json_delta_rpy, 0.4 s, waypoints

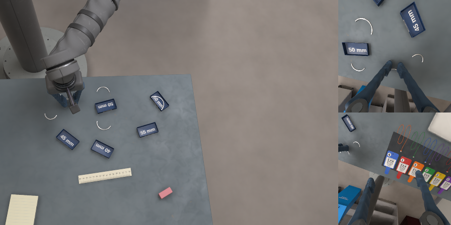R 420 -341 206, 0 0 -100, 2 -100 0, 124. L 557 -70 14, 0 0 -100, -41 -91 0, 16. Camera 982 -226 1110, -18 34 -92, 60 78 17

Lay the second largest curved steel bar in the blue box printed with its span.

{"right": {"position": {"x": -0.1, "y": 0.1, "z": 0.1}}, "left": {"position": {"x": -24.6, "y": 8.2, "z": -2.7}, "rotation": {"roll": -0.1, "pitch": -0.1, "yaw": -6.9}}}
